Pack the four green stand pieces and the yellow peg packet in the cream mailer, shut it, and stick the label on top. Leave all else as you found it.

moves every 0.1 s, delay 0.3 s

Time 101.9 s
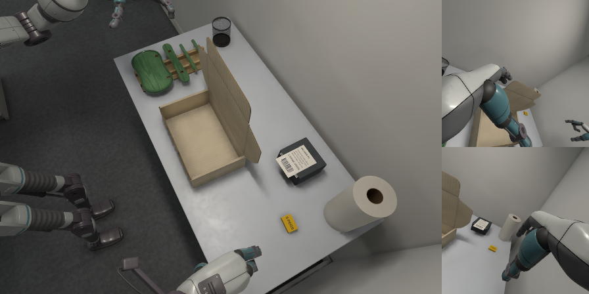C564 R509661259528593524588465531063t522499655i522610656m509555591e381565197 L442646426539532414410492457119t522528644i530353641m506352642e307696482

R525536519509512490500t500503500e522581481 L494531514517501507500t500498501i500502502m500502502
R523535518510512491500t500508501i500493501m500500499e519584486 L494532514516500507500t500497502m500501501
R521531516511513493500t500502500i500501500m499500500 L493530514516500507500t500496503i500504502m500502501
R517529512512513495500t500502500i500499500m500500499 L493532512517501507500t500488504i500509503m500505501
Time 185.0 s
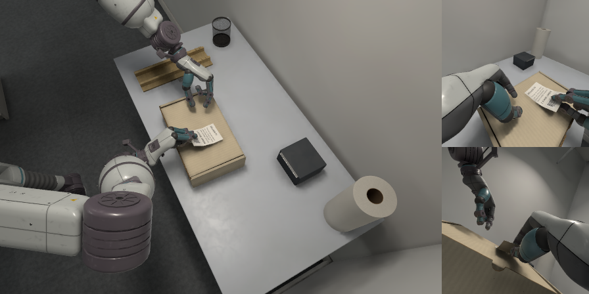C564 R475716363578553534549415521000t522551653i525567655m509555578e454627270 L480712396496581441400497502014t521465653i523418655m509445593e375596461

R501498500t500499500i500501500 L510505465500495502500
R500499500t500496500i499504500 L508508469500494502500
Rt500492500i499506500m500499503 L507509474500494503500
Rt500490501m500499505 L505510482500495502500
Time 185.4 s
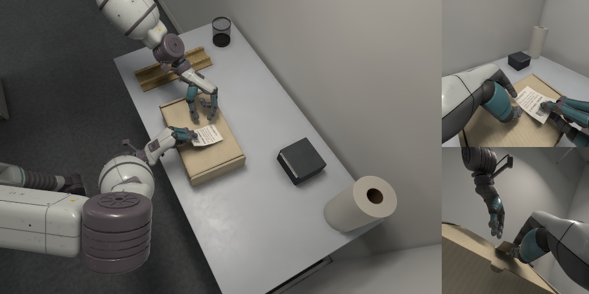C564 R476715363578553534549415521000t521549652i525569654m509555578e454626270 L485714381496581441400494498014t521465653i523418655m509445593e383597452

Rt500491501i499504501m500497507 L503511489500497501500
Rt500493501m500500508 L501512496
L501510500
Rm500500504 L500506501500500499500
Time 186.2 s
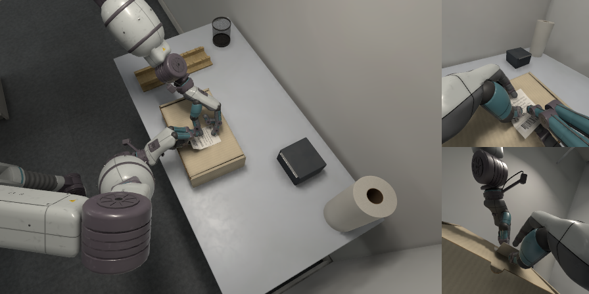C564 R476715363578553534549415521009t521535654i524576655m509553590e454626270 L487720372499581441401492491013t522465653i524419655m509445593e387603449

Rt500505500 L499502500500500494500t500492498i501506498m500500496
Rt500504500 Lt498514504i498486504m500500503
Rt500503499 Lt497518505m500501505
Lt497520504
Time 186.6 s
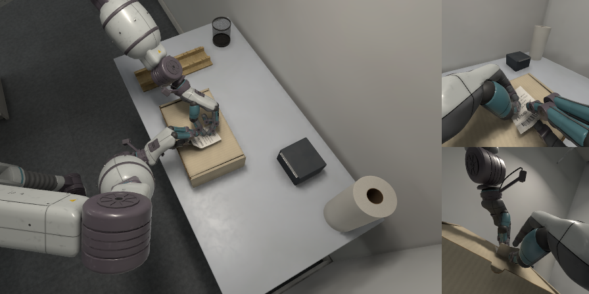C564 R475715363578553534549415521006t522538654i524576655m509554592e454626270 L487721372507581442400502491000t523451649i525434651m509445588e382614459

Rt500502499 L499503500500500500500t497516503i499495502m500500502
Lt496514502i499497501
Lt495511502
L498504499t494510501
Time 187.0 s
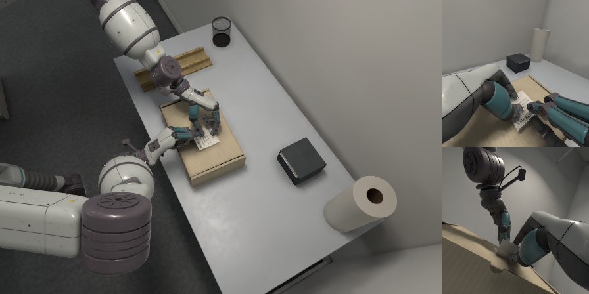C564 R475715363578553534549415521005t522540653i524576655m509555593e454626270 L487721372507581442400503491009t524463653i524420654m509446592e382615459

R498499499t499503499 Lt493508501
R496499498
R493500496 Lt493507500
R491500494t499504499 Lt493506500
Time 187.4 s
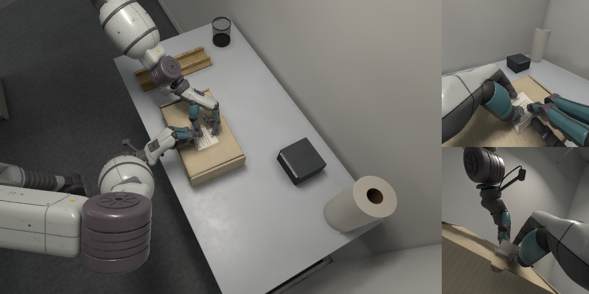C564 R475715363578553534549415521005t522539653i524576655m509555593e454626270 L487720372508581441400503490015t524467654i523418655m509446593e382615460

R488499492e499500498 Lt492506500
R486497491 L498504500t491505500
R483494488500500501500t498504499e498500486 L498502499t491503500
R482491484499500502500e496499476 L495499497t493501500i500501500
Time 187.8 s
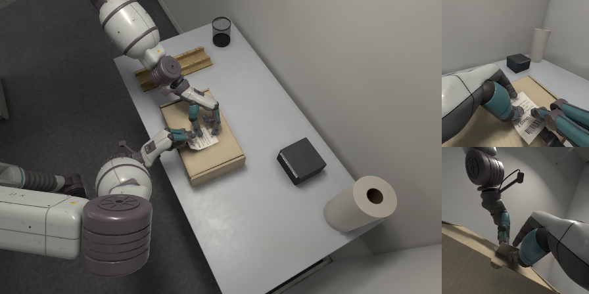C564 R471715361578553534549415521005t522539653i524576655m509555593e454627269 L487720372507581441400502491017t524469654i523418655m509446593e382614459

R485483480498500504500e493486470 L491494495t494497499
R489476476497500507500e489471464 L486492492t495495499e494495506
R496471477495500510500e484459457 L482495490t502495499
R501469479495500511500t500499501e479456454 L482501491t505495500
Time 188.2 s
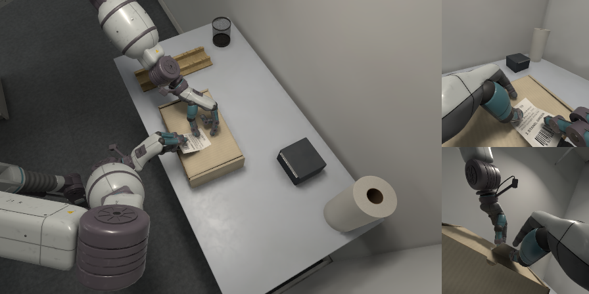C564 R464711354576556533551417522002t520542653i524576655m509555593e452625260 L485719371507581441400502491019t516471654i523419655m509446593e381613460

R503472484496500510500e478461459 L488506493t506496500
R503480490496500508500t501498501e482471470 L494510496
R503489495498500505500t501499500e489484483 L498509499
R502497499t501499500 L499507500
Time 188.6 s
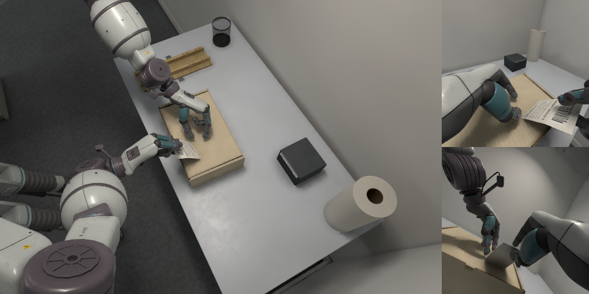C564 R463699345567569529563427527003t520542653i524576655m509555593e444608242 L478719367508581442400503491013t519466654i523419655m509446593e379615463

hold
R501500500t501499500
hold
Lt498501500
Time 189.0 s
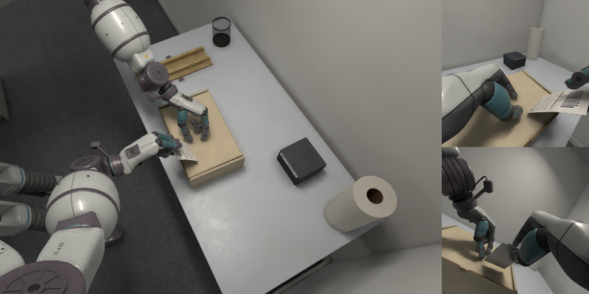C564 R464696344564572528566431529004t521541653i524576655m509555593e441603237 L477721367507581442400502491011t523464653i523419655m509446593e379617464

hold
hold
Lt498501500
hold
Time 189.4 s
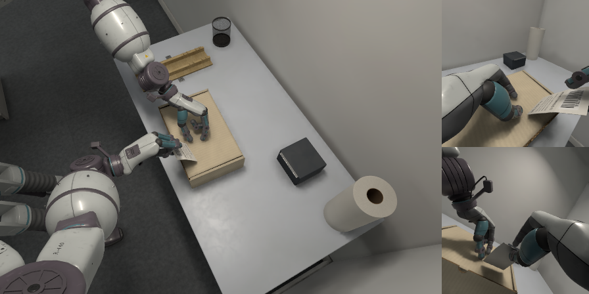C564 R464696344564572528566431529004t522540653i524576655m509555593e441603237 L477721367507581442400502491011t522464653i523419655m509446593e379617463

R501500500 Lt497501500
R502500499
Lt497502500
hold
Lt497502500
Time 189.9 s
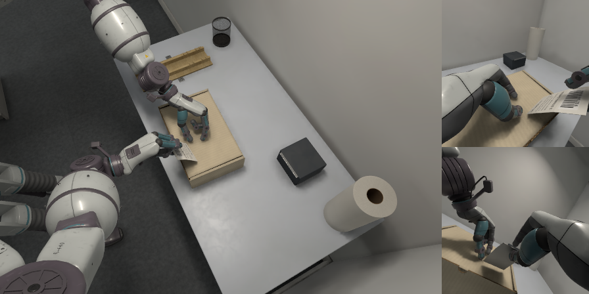C564 R464696343564572527566430529004t522540653i524576655m509555593e441603237 L477721367507581441400502491011t522464653i523419655m509446593e379617463

Rt500499499
hold
R500500500 L500499500
R500499500 L500495502
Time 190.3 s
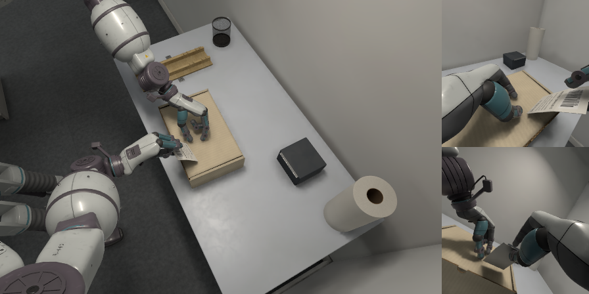C564 R464696343564572527566430529004t522540653i524576655m509555593e441603237 L477721367507581441400502491012t522464653i523419655m509446593e379617463

R500498500 L502490511500501500500
R500497500t500501501 L503487523500502501500t501500500
R502496502 L504488534500503502500t502499500
R504496506500501499500 L505490541500503503500
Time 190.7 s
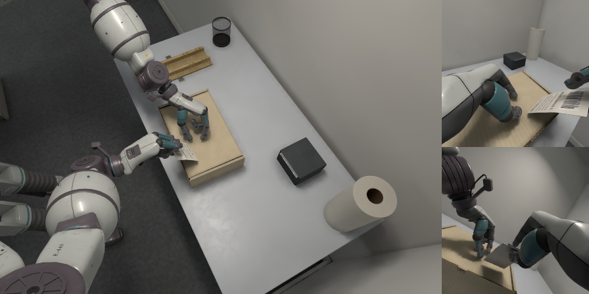C564 R464696343564572528566430528005t522539652i524576655m509555593e441603237 L477719367507581441400502491013t519466653i523419655m509446593e378616464

R510498515501503497500 L506492541500503503500
R516499526501504495500t499500500e517505538 L506494537500503503500
R521499533501505495500e519504547 L504497526
R524498536501506494500e518506548 L502498514500501501500
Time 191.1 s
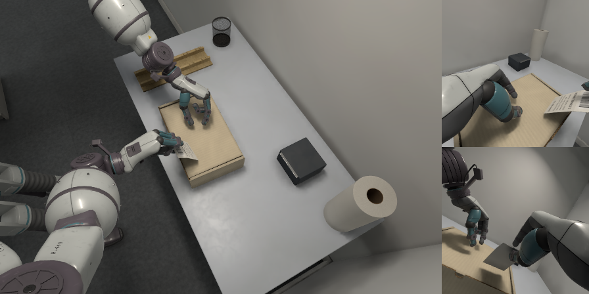C564 R467694346566570527565429527004t522540653i524576655m509555593e442603240 L479714385502581441400499496013t521465653i523419655m509446593e375602463

R526502532501505494500e514511540
R529502526502503495500e509508529 L501496500
R526509517502501496500e506511523
R519518509
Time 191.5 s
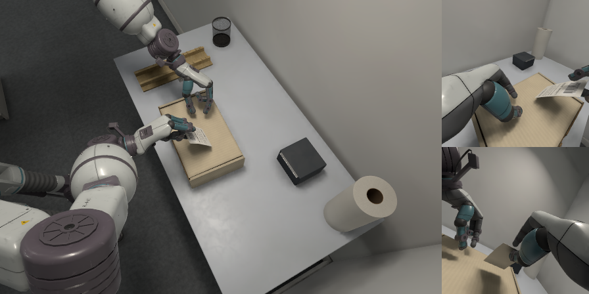C564 R477693361573564522561423521004t521540653i524576655m509555593e450606259 L480713392499580441400497498012t521465653i523419655m509446593e375598462

R508520503
R495523497499500502500t501500500
R487523494498500504500
R485521493498500505500e502507502
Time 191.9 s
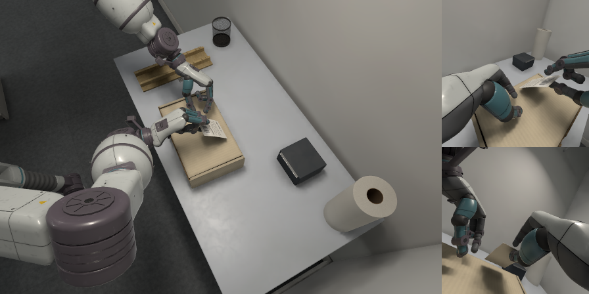C564 R486699366576561523558421519004t521540653i524576655m509555593e452611266 L480713392499581441400497498012t521465653i523419655m509446593e375598462

R486520493497500505500
R488518494497500505500
R491515496498500505500
R493515496498500504500
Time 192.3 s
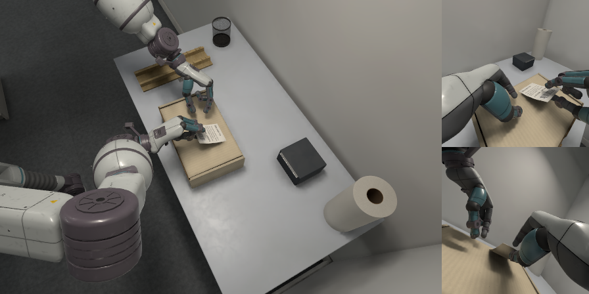C564 R480709363571567520563426521004t522540653i524576655m509555593e453616268 L480713392499581441400497498012t521465653i523419655m509446593e375598462

R495511497498500503500
R497507499499500502500
R499504500t499500500
hold
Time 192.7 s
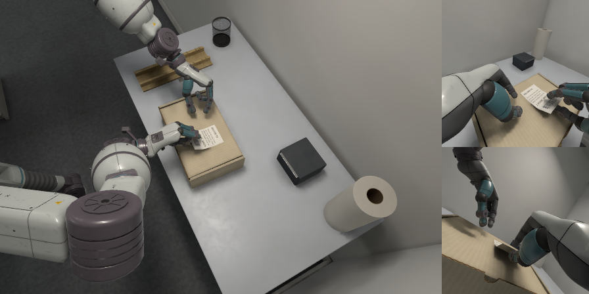C564 R476715361568571519567430523004t522540653i524576655m509555593e453618267 L480713392499581441400497498012t521465653i523419655m509446593e375598462

hold
hold
L503501493
L506501484
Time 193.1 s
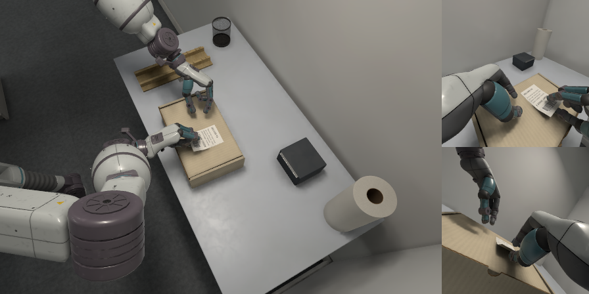C564 R476716361567572518568431523004t521540653i524576655m509555593e453619267 L480713392499581441400497498012t521465653i523419655m509446593e375598462

R500500499 L511502473501501501500
L514503467
L514506465500501502500
L512509469
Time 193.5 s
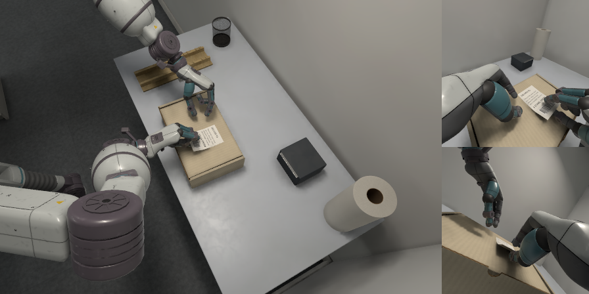C564 R476716361567572518568431524004t521540653i524576655m509555593e453619267 L483713386498581441400496498012t521465653i523419655m509446593e379598457

L510510477500500501500
L506511486500500501500
L503512494
Rt499500499 L500512499500500500500
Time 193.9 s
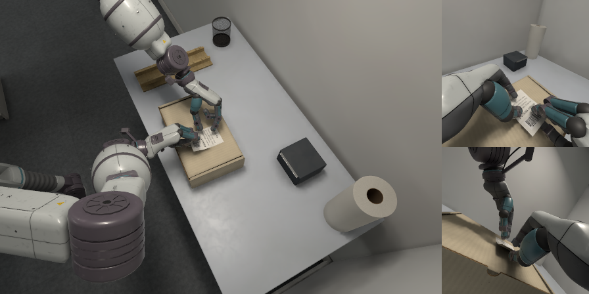C564 R476716361567572518568431523004t522540653i524576655m509555593e453619267 L488717372495581441400494499012t521465653i523419655m509446593e388599446

L499510500
L499507500
L499507500
L499507500500500500500t499499500
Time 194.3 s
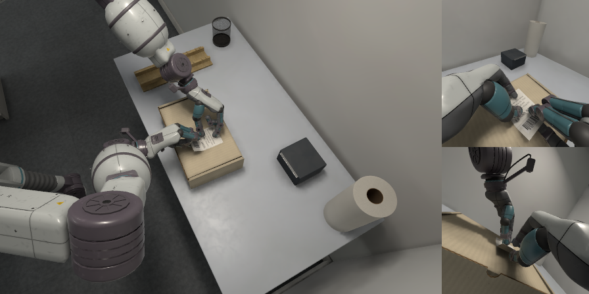C564 R476716361567572518568431523005t521540653i524576655m509555593e453619267 L489720371495581441400493500012t522465653i523420655m509446593e390602445

L499507500500500499500i499498500
L498507500500500497500
Rt500501500 L498506500501500497500t498498500
L499506500501500498500i499496501
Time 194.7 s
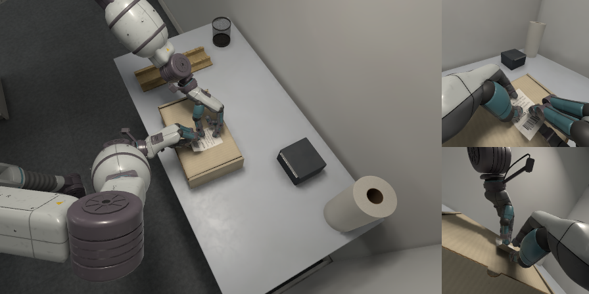C564 R476716361567572518568431523005t521540653i524576655m509555593e453619267 L489721371496580441400495500012t522466653i524421655m509446593e389605447

hold
Rt500502500 Li498497501
Li498496500
Rt500502500 Lt497499499
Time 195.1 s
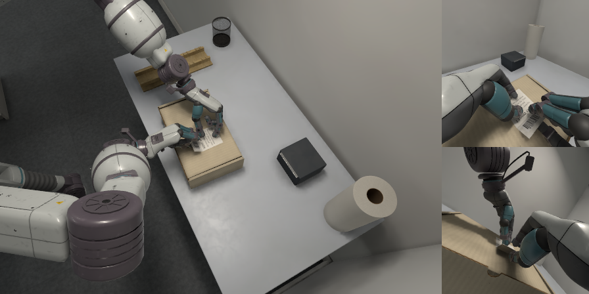C564 R476716361567572518568431523006t521539653i524576655m509555593e453619267 L489721371499581441400498500012t523465654i524421655m509446593e387608451

Rt500501500
hold
Rt500499500 Li498496501
R500500500
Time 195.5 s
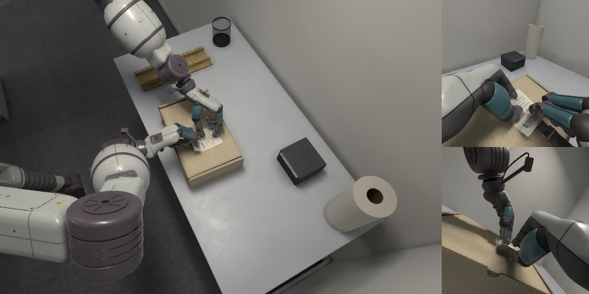C564 R475716361567572518568431523004t521541653i524576655m509555593e453619267 L488721371499581441400498500012t522465653i523420654m509446593e387608451

R498500499
R495500497 Lt496498500
R493500496
R492500496e500498500
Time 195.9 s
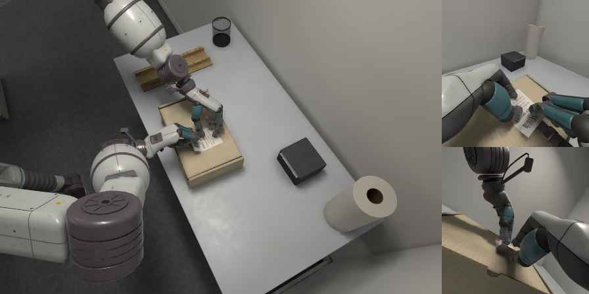C564 R475716361567572518568431523004t521540653i524576655m509555593e453619267 L489721371499581441400499500012t522465653i523420654m509446593e387608451

R491500496 Li498495502
R493500497
R495501497 L500506501
hold
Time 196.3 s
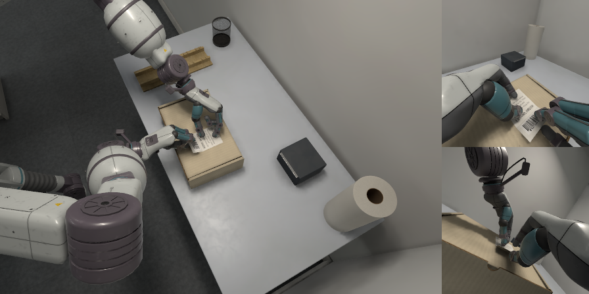C564 R471715359567572518568431523005t521540653i524576655m509555593e453619267 L488721371499581441400499500011t522464653i523420655m509446593e387608451

Lt497500500
Lt497501500i498494500
hold
hold
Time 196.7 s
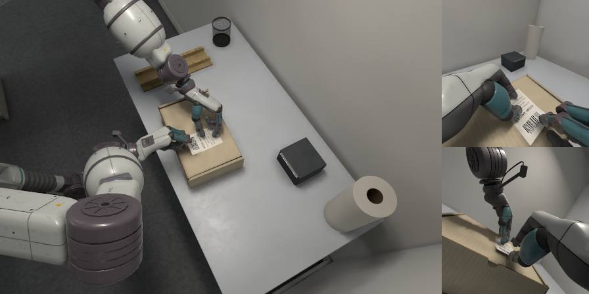C564 R469715358567572518568431523005t521540653i524576655m509555593e453619266 L488721371499581441400499500010t521463653i523420655m509446593e387608451

Lt497502500
hold
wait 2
R502502501 Lt497503500
Lt498503500
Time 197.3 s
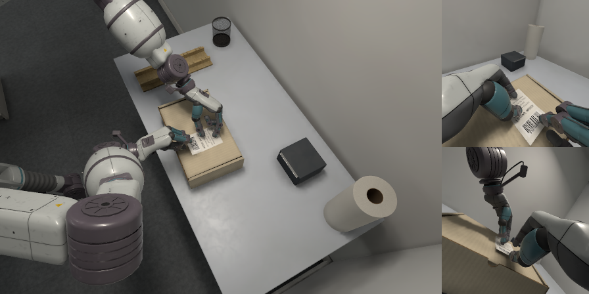C564 R469715358567572518568431523005t521540653i524576655m509555593e453619266 L488721371499581441400499500011t521463653i523419655m509446593e387608451

R501501500
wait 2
R497499498 L500503500500500500500
R492497495 L499500500t498503501
R488492489 L496495498500500499500
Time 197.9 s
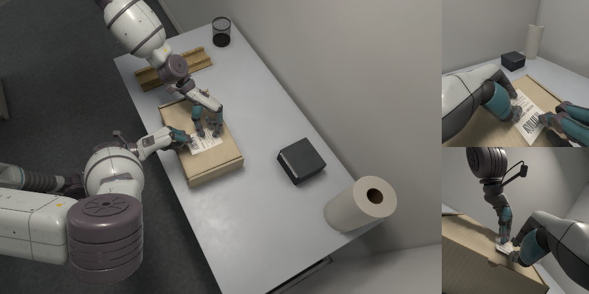C564 R469716358567572518568431523005t521540653i524576655m509555593e453619266 L488721371499581441400499500011t521464653i523419655m509446593e387608451

R486486483e496489485 L492491497
R488478479e493482477 L486492494500500499500t501499500i500503500
R493473477e489478469 L481495491500500499500i501504499
R499472479e487476466 L482502492t502498499i501504499
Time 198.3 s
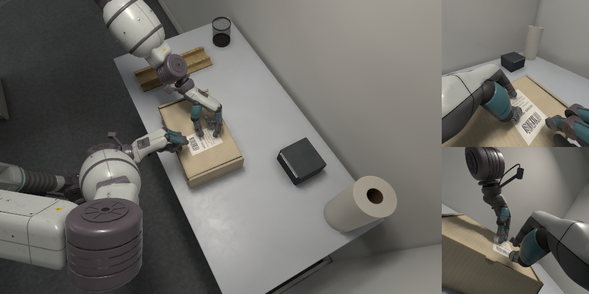C564 R465712354567572518568431524005t521540653i524576655m509555593e452617262 L487719370500581441400500500017t519467654i522414656m509446593e385607454

R503473483e486478470 L487506494
R503483489 L492512496t501499500i500501500
R503491495 L498511499
R502497499 L499510500500500500500
